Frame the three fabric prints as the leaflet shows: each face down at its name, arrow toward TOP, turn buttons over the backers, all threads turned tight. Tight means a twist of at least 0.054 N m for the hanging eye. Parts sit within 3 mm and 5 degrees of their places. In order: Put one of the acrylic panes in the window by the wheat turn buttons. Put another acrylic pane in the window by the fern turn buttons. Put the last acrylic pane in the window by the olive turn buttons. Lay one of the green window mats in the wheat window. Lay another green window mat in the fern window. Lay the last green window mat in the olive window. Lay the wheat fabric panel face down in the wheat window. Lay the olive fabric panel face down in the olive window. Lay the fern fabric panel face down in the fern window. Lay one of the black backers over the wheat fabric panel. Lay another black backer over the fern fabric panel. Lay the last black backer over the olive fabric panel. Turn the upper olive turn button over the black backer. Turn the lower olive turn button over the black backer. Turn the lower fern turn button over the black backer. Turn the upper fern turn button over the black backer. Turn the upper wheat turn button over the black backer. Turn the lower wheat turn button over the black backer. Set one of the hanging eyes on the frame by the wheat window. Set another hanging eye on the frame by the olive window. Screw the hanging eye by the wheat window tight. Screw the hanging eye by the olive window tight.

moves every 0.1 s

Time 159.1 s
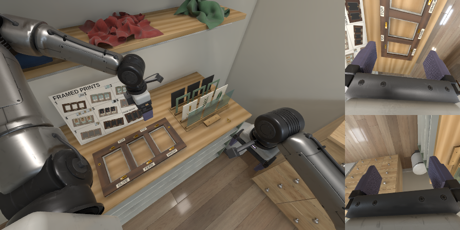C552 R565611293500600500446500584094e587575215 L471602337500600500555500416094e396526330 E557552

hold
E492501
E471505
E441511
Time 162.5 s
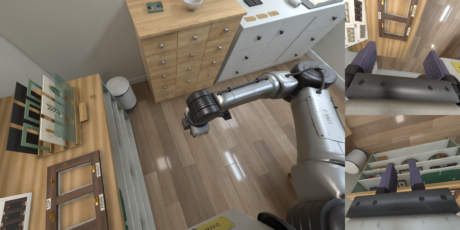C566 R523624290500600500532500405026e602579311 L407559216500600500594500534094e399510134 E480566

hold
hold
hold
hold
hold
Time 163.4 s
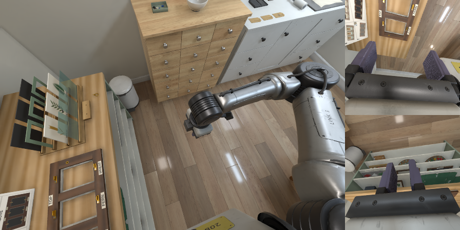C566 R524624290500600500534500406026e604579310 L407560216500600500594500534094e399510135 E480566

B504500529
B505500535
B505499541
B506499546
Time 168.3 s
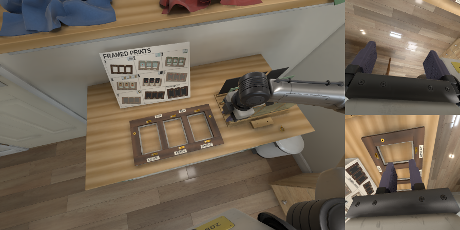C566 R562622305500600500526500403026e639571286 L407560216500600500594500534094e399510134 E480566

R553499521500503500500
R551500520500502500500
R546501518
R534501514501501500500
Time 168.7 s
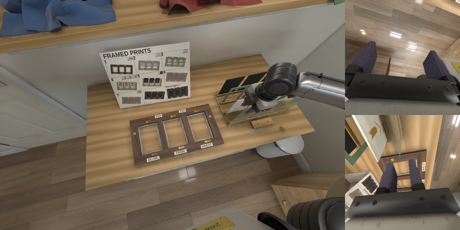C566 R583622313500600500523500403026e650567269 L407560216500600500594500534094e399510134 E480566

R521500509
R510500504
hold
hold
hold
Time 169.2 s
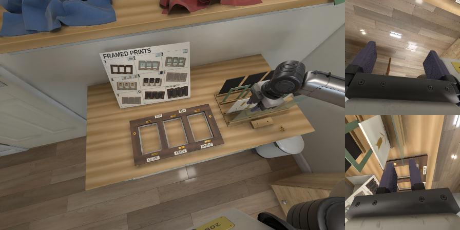C566 R587622314500600500523500403026e652565266 L407560216500600500594500534094e399510134 E480566

hold
R499509501
R499519501
R499525501
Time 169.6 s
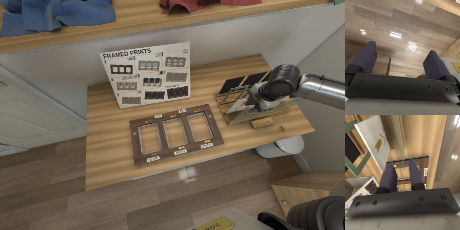C566 R586627315500600500523500403026e651566267 L407560216500600500594500534094e399510134 E480566

R499526500
R499522500
R500515500500500499474
R501508500
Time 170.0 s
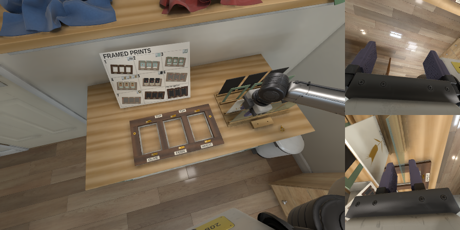C566 R586636315501600500523500403026e650568269 L407560216500600500594500534094e399510134 E480566

R500502500500500500500
hold
hold
hold
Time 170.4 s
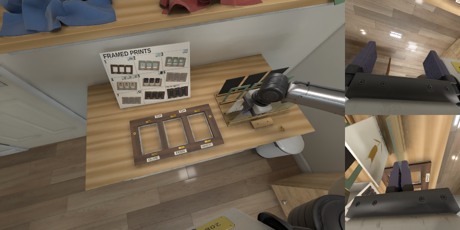C566 R586636315500600500523500403002e650568269 L407560216500600500594500534094e399510134 E480566

R500499500
R500495500
R499489500
R496481500498500499500
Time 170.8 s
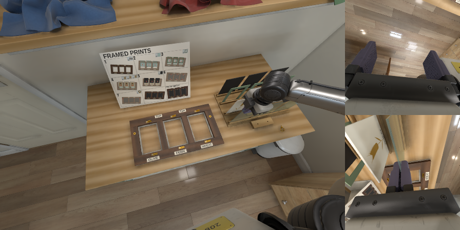C566 R586633315501600500523500403002e650568268 L407560216500600500594500534094e399510134 E480566

R489478499495500499500
R472485498491500497500e483504530
R457495497486500495500
R446502497482501494500
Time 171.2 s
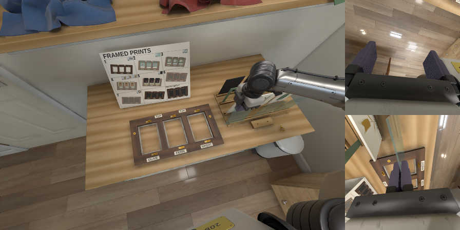C566 R572627314506598484522483404002e643570280 L407560216500600500594500534094e399510134 E480566

R441507495479501494500
R438508494479501493500
R439508494479501493500
R441508495480501494500e437516538
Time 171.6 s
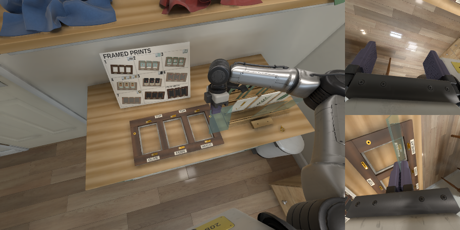C566 R546631311515587453517451414002e618578303 L407560216500600500594500534094e399510134 E480566

R445509495482501494500
R459512497487500496500
R474515498491500498500
R489513499
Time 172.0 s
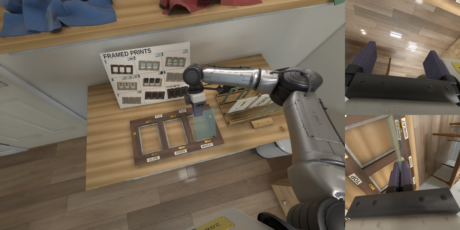C566 R530636310519576438514436425002e598585312 L407560216500600500594500534094e399510134 E480566

R497509500499500499500
R501505500
hold
hold
hold
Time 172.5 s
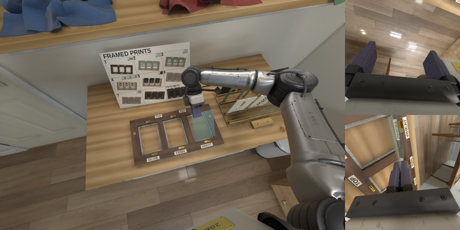C566 R530638310520576438513436425002e596587312 L407560216500600500594500534094e399510134 E480566

R500507500
R500513500
R499510499
R498503499500500501500
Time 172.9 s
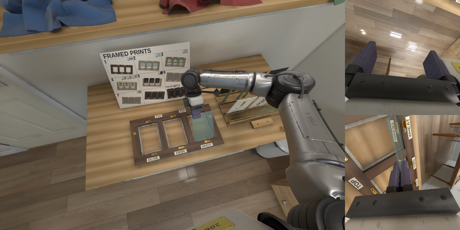C566 R530642310520576438513436425002e596588311 L407560216500600500594500534094e399510134 E480566

R501500500499500504500
R504501501499500506500
R504504501499500505500
R502507500499500502525
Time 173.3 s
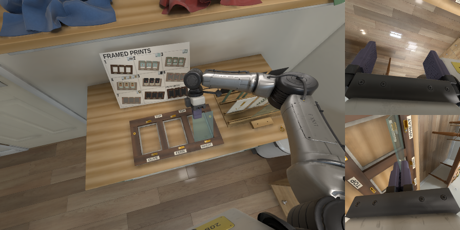C566 R531643310516577438518436425002e598589310 L407560216500600500594500534094e399510134 E480566

R500505500
R500502500
hold
hold
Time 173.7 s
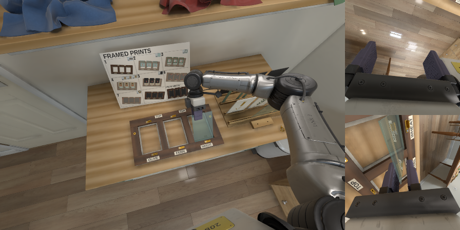C566 R531644310515576437518435426023e598590310 L407560216500600500594500534094e399510134 E480566

hold
R500502501
R498513508
R496525515
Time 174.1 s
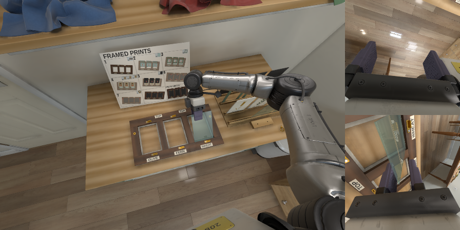C566 R531646312515576437518435426027e597591310 L407560216500600500594500534094e399510134 E480566

R496530516e484510502
R497530514
R498528511
R498524508
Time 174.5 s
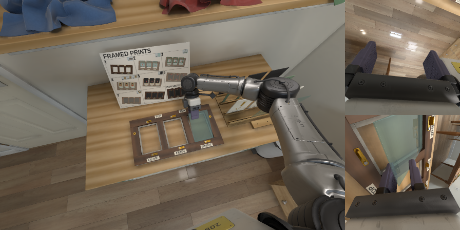C566 R530659318515576437518435426027e590596311 L407560216500600500594500534094e399510134 E480566

R498514508
R498504509
R498498510
R498496510
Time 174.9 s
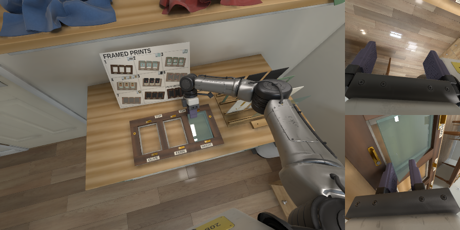C566 R529662321515576437518435426027e587597311 L407560216500600500594500534094e399510134 E480566

R498493509
R498489507
R499481502
R501475497
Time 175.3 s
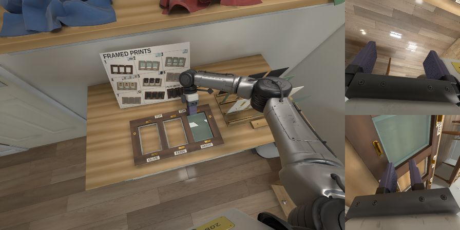C566 R528657324515576437518435426027e586595312 L407560216500600500594500534094e399510134 E480566

R502477494
R502482493e510489501
R501490495
hold
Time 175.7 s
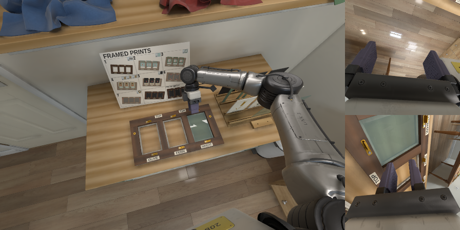C566 R529649322515577437518436426027e590591312 L407560216500600500594500534094e399510134 E480566

hold
hold
R506495500502500501500
R515488500505500501500
